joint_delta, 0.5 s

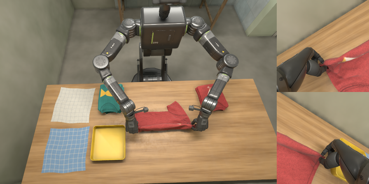R joints 90 35 -98 70 78 -50 44, 648 -195 71, -11 17 -98, 99 0 -11, 0, tips 16 38 123, 16 55 124, 7 45 63, -10 43 56, -22 42 51. L joints 84 34 -86 70 69 -56 44, 649 177 71, -11 -17 -98, -99 0 11, 0, tips 15 -38 124, 17 -54 125, 7 -45 63, -10 -43 56, -22 -42 51. Torso joints 267. Base. Camera 848 -184 1074, -42 1 -91, 4 100 -1

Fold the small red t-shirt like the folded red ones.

R470460491420494563478500t500511496i502490496m500500500r500500500l500500501 L480461484419493569473500t501488496i502511495m500500500r500500500l501501500 B500500500
